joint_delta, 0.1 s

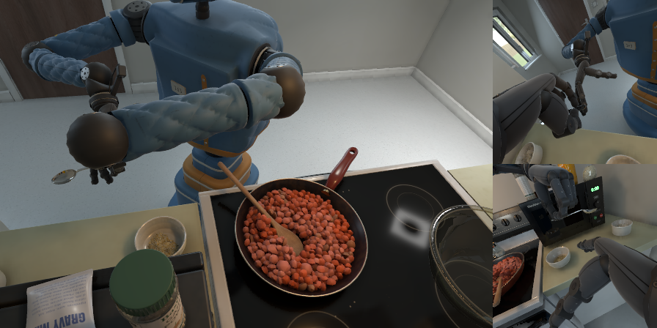R joints 85 31 -76 124 -135 54 -70, 460 78 115, -13 78 -61, 99 16 0, 96, tips 22 -30 114, 31 124 114, 6 132 118, -22 144 97. L joints 126 26 -117 61 -16 86 106, 548 131 200, -17 -11 -98, 23 96 -14, 0, tips 17 -35 107, 24 -52 109, 6 -44 69, -13 -41 62. Torso joints 295. Camera 772 538 644, -61 -31 -73, -52 85 8

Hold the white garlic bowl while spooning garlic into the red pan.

R501486497480500496495500t500499499i500503498m500500500r500500500 L520549510540538519544500t501498498i500503498m500500500r500500500
